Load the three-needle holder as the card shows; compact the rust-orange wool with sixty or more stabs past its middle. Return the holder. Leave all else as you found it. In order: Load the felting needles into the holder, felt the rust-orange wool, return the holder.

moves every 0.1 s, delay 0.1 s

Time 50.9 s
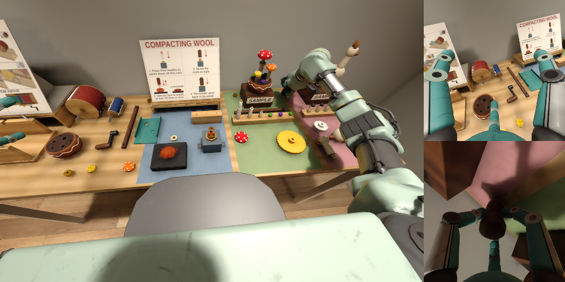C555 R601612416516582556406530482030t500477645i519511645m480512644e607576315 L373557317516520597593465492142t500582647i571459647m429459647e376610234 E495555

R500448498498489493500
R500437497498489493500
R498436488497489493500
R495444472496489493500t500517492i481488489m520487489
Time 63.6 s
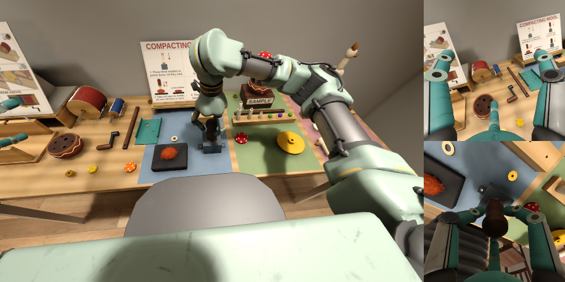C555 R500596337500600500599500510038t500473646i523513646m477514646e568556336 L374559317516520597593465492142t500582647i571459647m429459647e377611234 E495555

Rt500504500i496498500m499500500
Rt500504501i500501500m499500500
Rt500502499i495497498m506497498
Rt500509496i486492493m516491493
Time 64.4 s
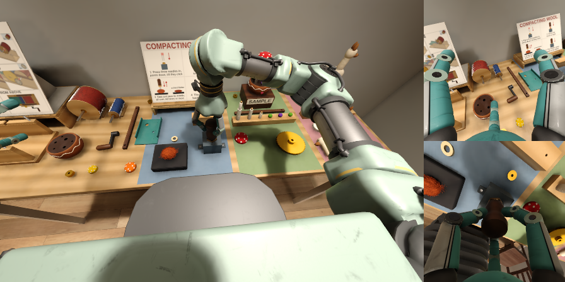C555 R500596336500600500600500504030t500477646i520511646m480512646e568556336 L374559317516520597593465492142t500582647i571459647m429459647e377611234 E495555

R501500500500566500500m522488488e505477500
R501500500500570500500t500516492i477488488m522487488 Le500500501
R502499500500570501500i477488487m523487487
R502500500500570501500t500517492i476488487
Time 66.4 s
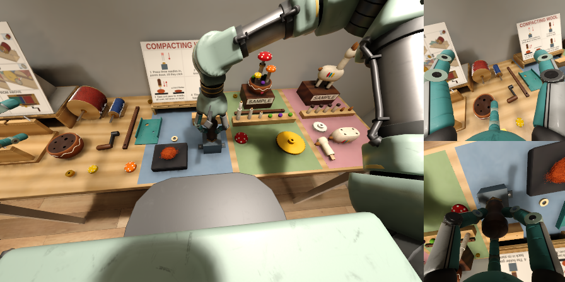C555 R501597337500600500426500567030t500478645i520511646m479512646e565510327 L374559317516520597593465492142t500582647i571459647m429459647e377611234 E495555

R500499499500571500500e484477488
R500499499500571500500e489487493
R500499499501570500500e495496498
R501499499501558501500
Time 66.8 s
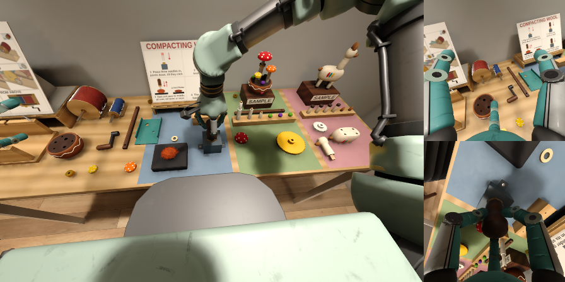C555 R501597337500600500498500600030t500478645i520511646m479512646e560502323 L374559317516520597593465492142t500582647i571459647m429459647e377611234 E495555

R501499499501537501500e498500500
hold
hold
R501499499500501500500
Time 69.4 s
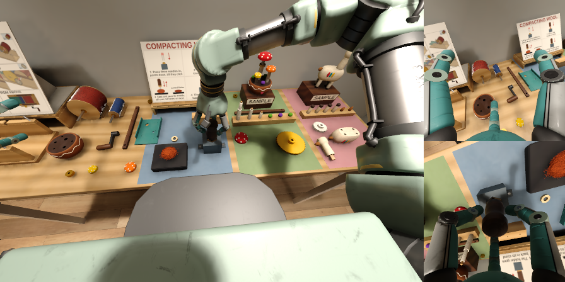C555 R501596337500600500419500559046t500469647i527515646m473516647e568517329 L374559317516520597593465492142t500582647i571459647m429459647e377611234 E495555

R501499500501436500500
R501499500500436500500
R501499500500436500500
R501499500500439500500e502529507
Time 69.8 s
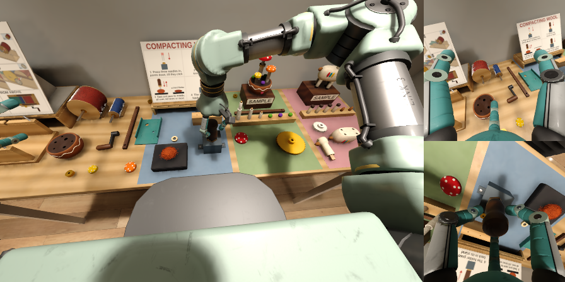C555 R501596337500600500401500489046t500469647i527515646m473516647e571525332 L374559317516520597593465492142t500582647i571459647m429459647e377611234 E495555

R501499499500456500500
R501499499
hold
R501499499500498500500
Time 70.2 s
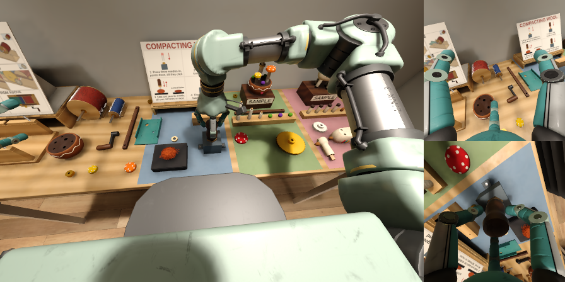C555 R501596337500600500416500445046t500469647i527515646m473516647e571532334 L374559317516520597593465492142t500582647i571459647m429459647e377611234 E495555

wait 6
R502499499
hold
hold
hold
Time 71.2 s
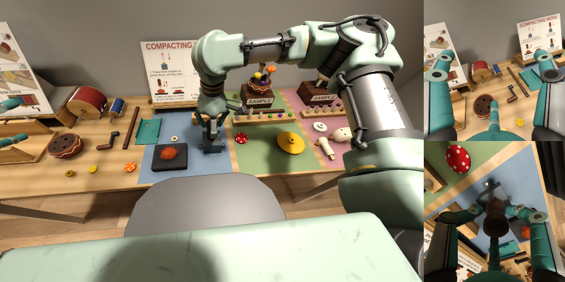C555 R501596337500600500417500445046t500469647i527515646m473516647e572533334 L374559317516520597593465492142t500582647i571459647m429459647e377611234 E495555

hold
Rt500506500i496498500m504497500
hold
R501498499t500506500i496498500m504498500
Rt500506500i496498500m505498500
Rt500506500i496498500m504498500
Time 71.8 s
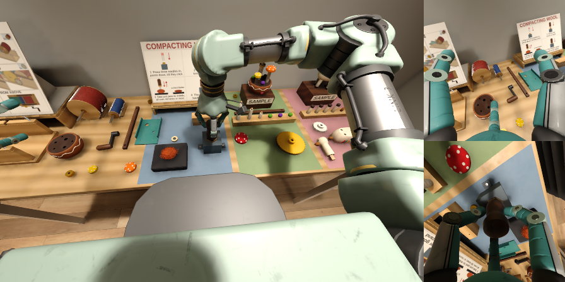C555 R501596337500600500417500445037t500475647i524514646m476513647e572533334 L374559317516520597593465492142t500582647i571459647m429459647e377611234 E495555

Rt500506500i501500500m501500500
Rt500505497i494496497m506496497
Rt500511494i484491492m516491492
Rt500517491i475486487m524486487
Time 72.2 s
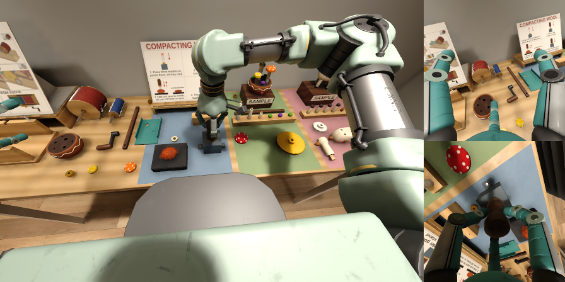C555 R501596337500600500417500445033t500480647i523513647m478513647e572533334 L374559317516520597593465492142t500582647i571459647m429459647e377611234 E495555

Rt500518491i474486486m525487486
R501499499501512500500m524488487
R501500498501534500500
R501500498500555500500
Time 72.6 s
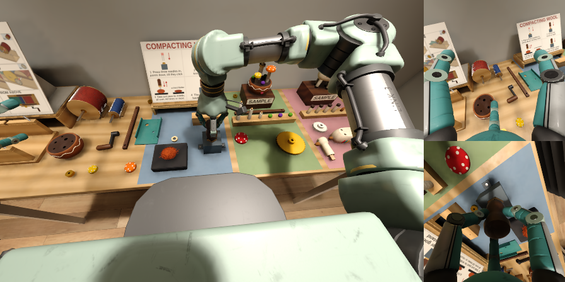C555 R501596337500600500414500450029t500481646i522512646m479511646e572532333 L374559317516520597593465492142t500582647i571459647m429459647e377611234 E495555

R501500498500567500500
R501500499500571501500
R501499499500572501500e494475493
R501499499500572501500
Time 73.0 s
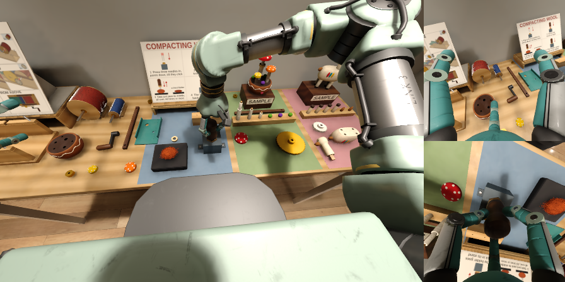C555 R501597337500600500402500521029t500481646i522512646m480511646e570524332 L374559317516520597593465492142t500582647i571459647m429459647e377611234 E495555

R501499499500572500500
R501499499500572500500
R500499499500572500500
R500499499500573501500t500516492i474488486m524489487
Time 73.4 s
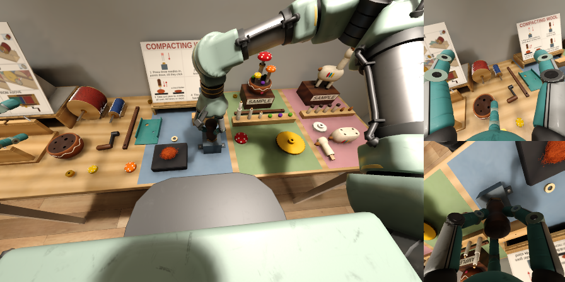C555 R501597336500600500448500586029t500481646i522512646m480511646e567515329 L374559317516520597593465492142t500582647i571459647m429459647e377611234 E495555

R500500499500573501500
R501500499500573501500
R501500500500572500500e483478488
R501499500500560500500e488487492
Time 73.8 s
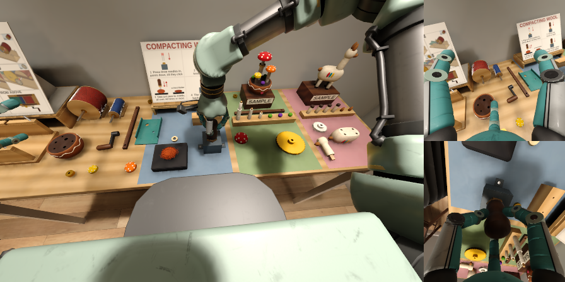C555 R501597336500600500528500596029t500481646i522512646m480511646e562504324 L374559317516520597593465492142t500582647i571459647m429459647e377611234 E495555

R501499500500538500500
hold
Ri474488486m525490487
hold
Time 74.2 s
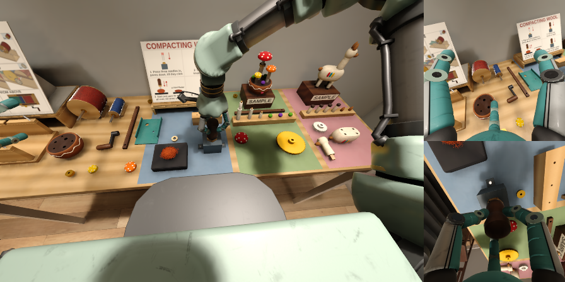C555 R501597336500600500566501575029t500481645i522512646m480511646e560500322 L374559317516520597593465492142t500582647i571459647m429459647e377611234 E495555

hold
Rt500512495i480492491m519492491
Rt500504499i493497498m507497498
Rt500499500i501500500m499500500
Rt500498500i501501500m498501500
Rt500497500i502501500m498502500
Rt500496500i503502500m497502500
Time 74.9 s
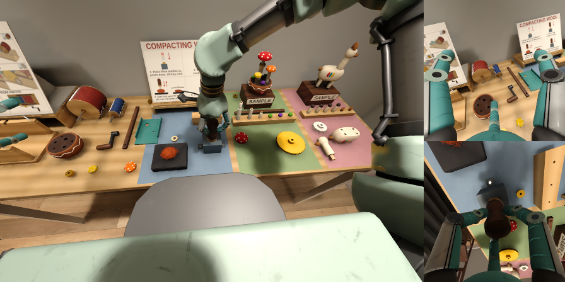C555 R501597336500600500566500575034t500479646i525513647m478512646e560500322 L374559317516520597593465492142t500582647i571459647m429459647e377611234 E495555

Rt500491500i505504500m495503500
Ri503502500m496502500
Ri500501500
hold
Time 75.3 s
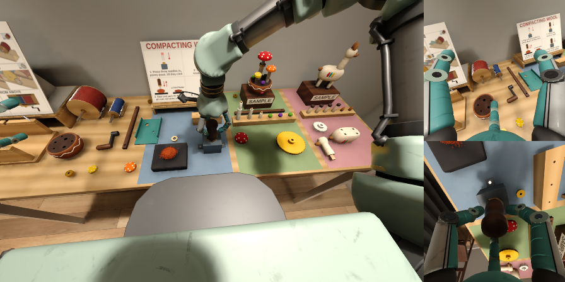C555 R501597336500600500566500575047t500470646i528516647m473515646e560500322 L374559317516520597593465492142t500582647i571459647m429459647e377611234 E495555

R501499499500497500500
R501498499500478500500
R501498499500457500500
R502498499500440500500
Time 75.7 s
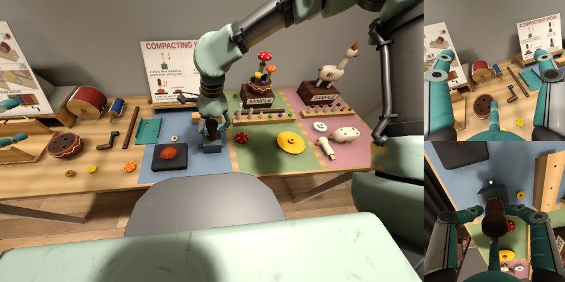C555 R501597336500600500557500582047t500469646i527516647m473515646e560501322 L374559317516520597593465492142t500582647i571459647m429459647e377611234 E495555

R502498500501433500500
R502498500501430500500
R502498499500430500500
R502499499500430500500
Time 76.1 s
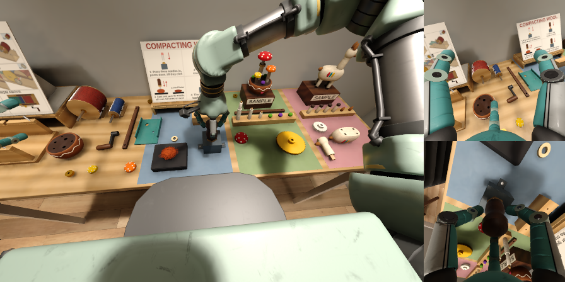C555 R501596336500600500485500599047t500469646i527516647m473515646e565509326 L374559317516520597593465492142t500582647i571459647m429459647e377611234 E495555

R502499500500430500500
R502499500500430500500
R501499500500430500500
R501499500500431500500
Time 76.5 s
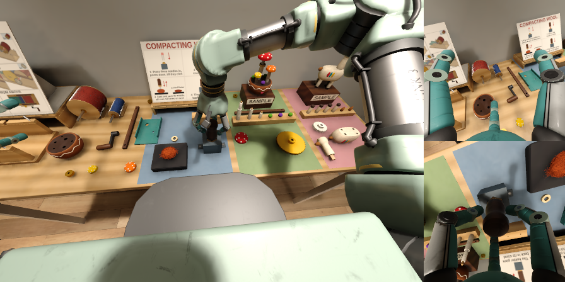C555 R502596336500600500419500558047t500469646i527516646m473515646e570519330 L374559317516520597593465492142t500582647i571459647m429459647e377611234 E495555

R501499500501431500500
R501499500501430500500e504533508
R501499500501430500500
R501499500500430500500
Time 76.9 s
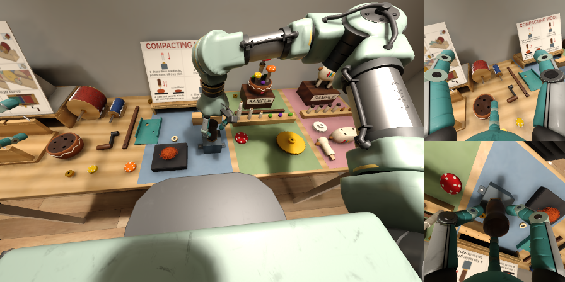C555 R502596337500600500402500483047t500469646i527516646m473515646e572529333 L374559317516520597593465492142t500582647i571459647m429459647e377611234 E495555

R500499500500434500500
R501499500500452500500
hold
R501499499
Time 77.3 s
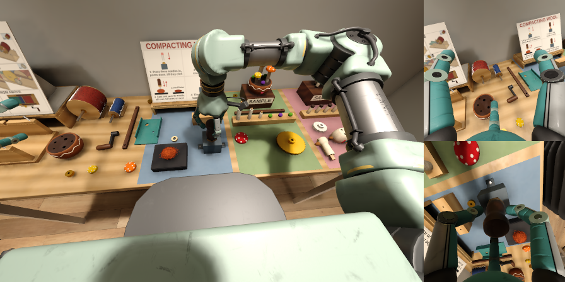C555 R501596337500600500434500425047t500469646i527516646m473515646e572538334 L374559317516520597593465492142t500582647i571459647m429459647e377611234 E495555

hold
hold
Rt500503500i497498500m503498500
Rt500504500i496498500m504498500
Ri496498500m504498500
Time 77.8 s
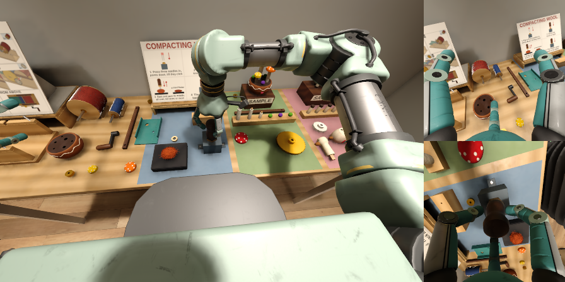C555 R501596337500600500437500422043t500471646i526515647m474515646e572539335 L374559317516520597593465492142t500582647i571459647m429459647e377611234 E495555

Rt500504500i496497500m504498500
Rt500504500i496497500m504498500
Ri500499500m500501500
Rt500504501i500501500m499501500
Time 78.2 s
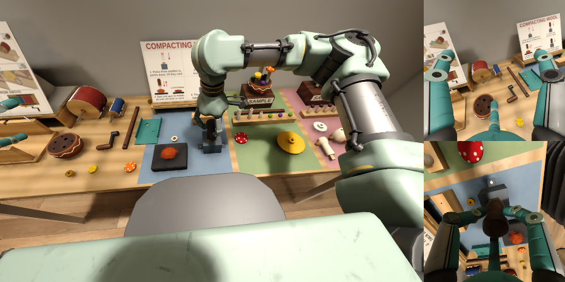C555 R501596337500600500437500422035t500476646i523512647m477513647e572539335 L374559317516520597593465492142t500582647i571459647m429459647e377611234 E495555

hold
Rt500505500
Rt500504498i493496497m506496498
Rt500508495i485491493m514492494
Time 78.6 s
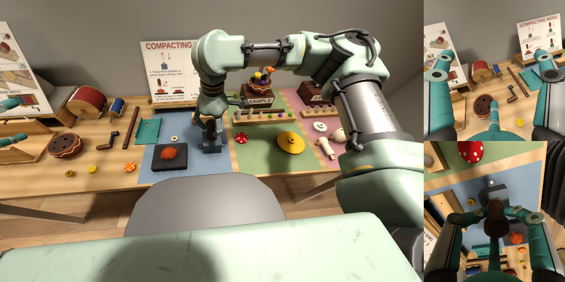C555 R501596337500600500437500422034t500479647i523514647m476514647e572539335 L374559317516520597593465492142t500582647i571459647m429459647e377611234 E495555

Rt500510495i483489492m516491493
R501499499500503500500t500512494i482489491m517491492
R501499499500521500500i482490492m517492493
R501500499500542500500e500486498
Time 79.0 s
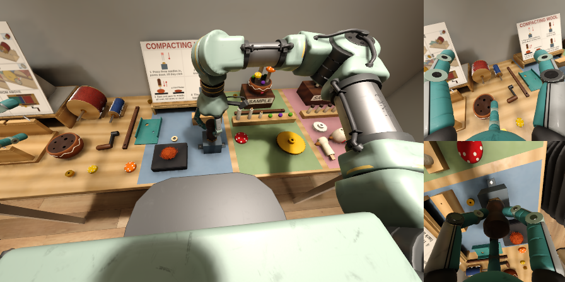C555 R501596337500600500436500423030t500480645i522512646m478512646e572539335 L374559317516520597593465492142t500582647i571459647m429459647e377611234 E495555

R502500498500559500500t500511495
R502500498500566500500m516492493
R502499498500568500500
R501499499500568500500e496475495
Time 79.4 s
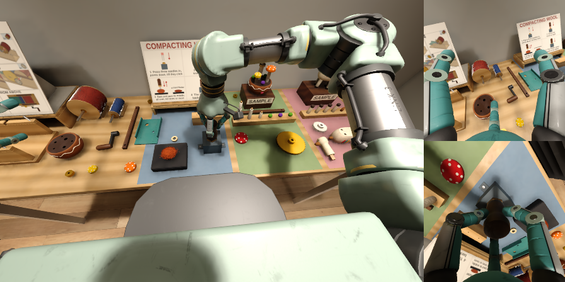C555 R502597337500600500403500476030t500480645i522512646m479512646e572532334 L374559317516520597593465492142t500582647i571459647m429459647e377611234 E495555

R501499499500568500500
R501499499500568500500
R501499499500569500500m516493493
R501499498500569500500
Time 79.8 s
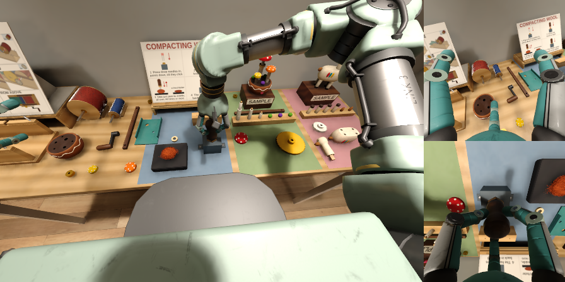C555 R502597337500600500414500551030t500480645i522511646m479512646e570524332 L374559317516520597593465492142t500582647i571459647m429459647e377611234 E495555

R500499499500569500500t500512495i480491491m517492492
R500499499500568500500t500513494i479490490m518491491
R500499499500568500500t500514494i478489489m519490491
R501499499501568500500t500516493i475488487m521489489e486475489
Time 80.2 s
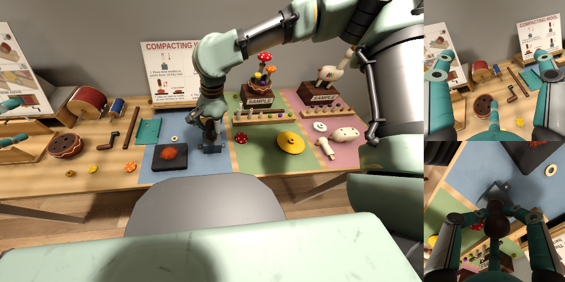C555 R501597336500600500475500597030t500480645i522511646m479512646e567514328 L374559317516520597593465492142t500582647i571459647m429459647e377611234 E495555

R501500499501568500500t500516492i474488486m522489488
R501500500500565500500t500514494i477489489m519490491
R501499500500547501500t500510495i481492491m515493493
R501499500500526501500t500512495i479490490m518491492
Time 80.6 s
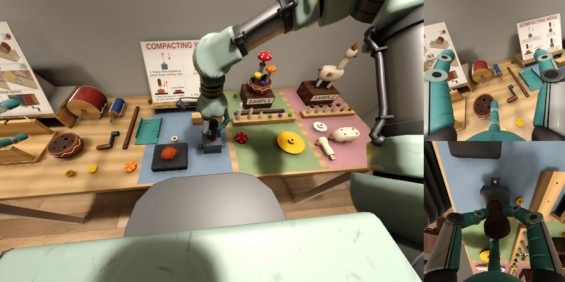C555 R501597336500600500548500588030t500481645i522511646m479512646e562505324 L374559317516520597593465492142t500582647i571459647m429459647e377611234 E495555

Rt500514493i476489488m520490490
Rt501511495i481492491m516493493
Rt501513495i479490490m518492492
Rt501514493i476489488m520490490
Rt500507497i487494495m511495496
Rt500500499i499500500m501500500
Rt500498500i501501500m499501500
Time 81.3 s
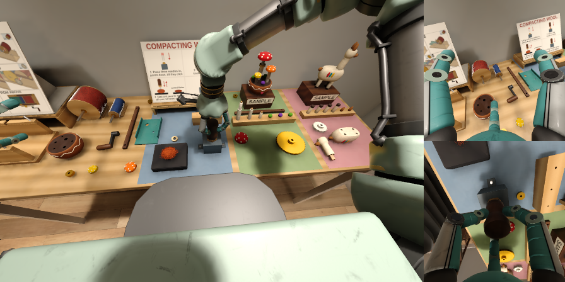C555 R501597336500600500560500580031t500480645i523512646m479512646e561502323 L374559317516520597593465492142t500582647i571459647m429459647e377611234 E495555

Rt500498500i502501500m498501500
Rt500497500i503502500m497502500
Rt500492500i505503500m495503500
Rt500492501i503503500
Ri501502500m498501500
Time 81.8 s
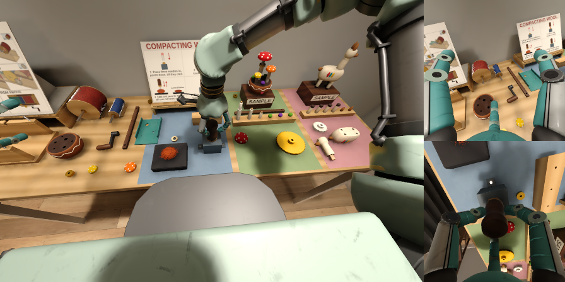C555 R501597336500600500560500580043t500473646i527514647m474515646e561502323 L374559317516520597593465492142t500582647i571459647m429459647e377611234 E495555

hold
hold
R501498499500488500500t500499500
R501498499500466500500
R502498499500445500500
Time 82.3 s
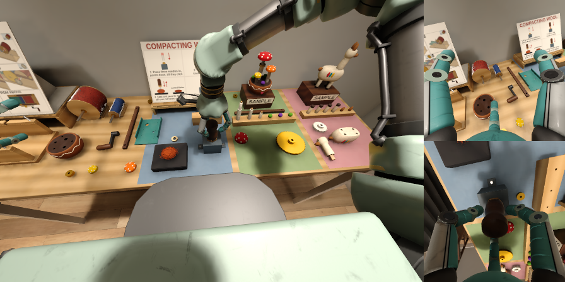C555 R501597336500600500555500584047t500469646i528516647m473515646e561502323 L374559317516520597593465492142t500582647i571459647m429459647e377611234 E495555

R502498499500433500500
R503498500501429500500
R502499500501428500500
R502499500501428500500
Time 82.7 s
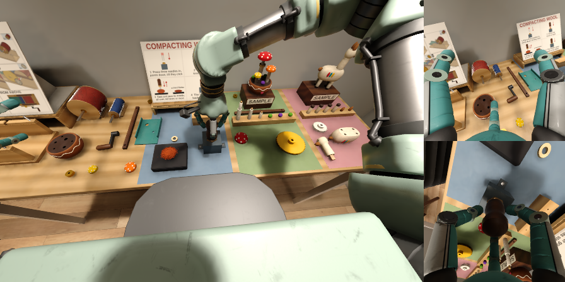C555 R501597336500600500485500599047t500469646i528516647m473515646e566510327 L374559317516520597593465492142t500582647i571459647m429459647e377611234 E495555

R501499499500428500500
R502499500500428500500
R501499500500428500500
R501499500501428500500
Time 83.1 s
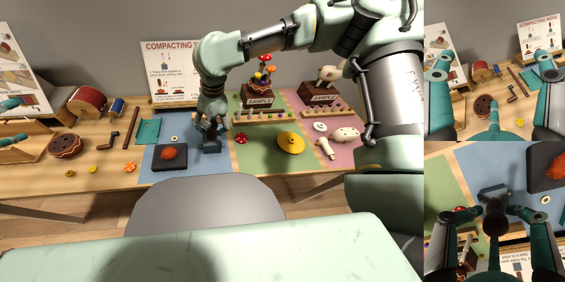C555 R502597337500600500417500556047t500468646i528516647m473515646e570520331 L374559317516520597593465492142t500582647i571459647m429459647e377611234 E495555

R501499500501428500500e504532508
R501499500501428500500
R501499500500428499500
R501499500500428499500e500532506
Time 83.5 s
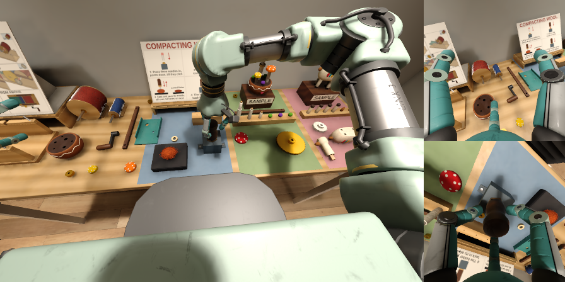C555 R501597337500600500403500477047t500468646i528516647m473515646e572530333 L374559317516520597593465492142t500582647i571459647m429459647e377611234 E495555

R500499499500427500500
R500499499500427500500
R500499499500428500500
R500499499501428500500e496531503
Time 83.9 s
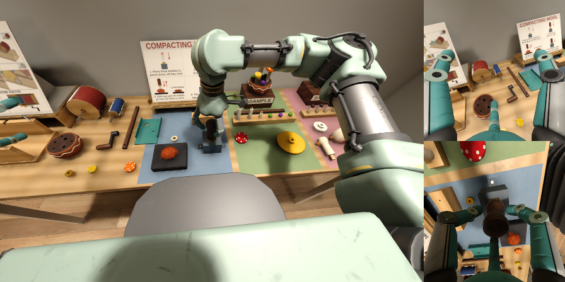C555 R501596337500600500451500413047t500468646i528516647m473515646e572540335 L374559317516520597593465492142t500582647i571459647m429459647e377610234 E495555

R500499499501428500500 Le501499500
R500499499500427500500
R500498499500428500500e493531501
R501500498500428500500
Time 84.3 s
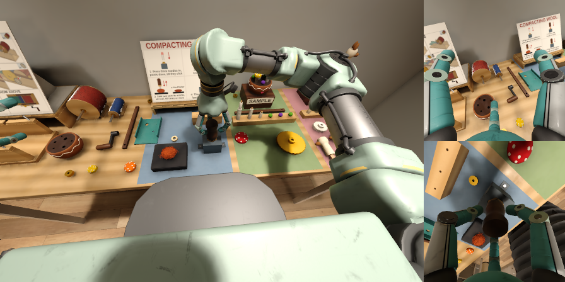C555 R501596337500600500530500405047t500468646i528516647m473515646e570550336 L374559317516520597593465492142t500582647i571459647m429459647e377611234 E495555

R501500498501428500500e495520500
R501499498501428500500e497512500
R500499498501427500500e497505500
R500498498500440500500e499502500
